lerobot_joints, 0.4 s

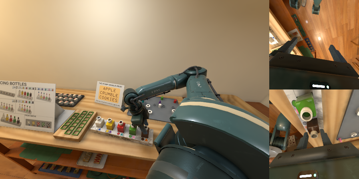R joints 101 76 -115 133 -88 98 28, 249 -330 93, -33 -19 -93, 48 -88 1, 42. L joints 114 48 -85 126 -63 98 -99, 316 156 280, 0 0 -100, 0 100 0, 110. Torso joints 388. Base. Head -48 31. Camera 89 -67 519, 57 -63 -52, -74 -67 0
{"right_j1.pos": 101.0, "right_j2.pos": 76.4, "right_j3.pos": -115.0, "right_j4.pos": 133.0, "right_j5.pos": -87.9, "right_j6.pos": 97.5, "right_j7.pos": 27.8, "right_grip.pos": 38, "left_j1.pos": 114.4, "left_j2.pos": 47.8, "left_j3.pos": -85.5, "left_j4.pos": 126.2, "left_j5.pos": -63.2, "left_j6.pos": 98.1, "left_j7.pos": -98.9, "left_grip.pos": 100, "t1.pos": 388.0, "forward.pos": 0.0, "left.pos": 0.0, "turn_left.pos": 0.0, "pan.pos": -47.9, "tilt.pos": 31.5}

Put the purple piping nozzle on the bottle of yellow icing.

{"right_j1.pos": 107.4, "right_j2.pos": 84.2, "right_j3.pos": -108.6, "right_j4.pos": 133.7, "right_j5.pos": -86.3, "right_j6.pos": 107.2, "right_j7.pos": 11.2, "right_grip.pos": 26, "left_j1.pos": 114.5, "left_j2.pos": 47.8, "left_j3.pos": -85.4, "left_j4.pos": 126.2, "left_j5.pos": -63.1, "left_j6.pos": 98.1, "left_j7.pos": -98.9, "left_grip.pos": 100, "t1.pos": 388.0, "forward.pos": -0.1, "left.pos": 0.0, "turn_left.pos": 0.0, "pan.pos": -47.9, "tilt.pos": 31.5}
